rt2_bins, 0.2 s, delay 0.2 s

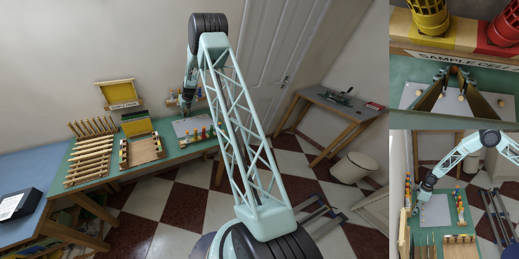R 1041 -111 22, 41 0 -91, 0 -100 0, 24. Camera 58 179 710, 70 -28 -66, -37 -93 0

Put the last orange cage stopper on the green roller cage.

0 119 126 139 128 128 128 234
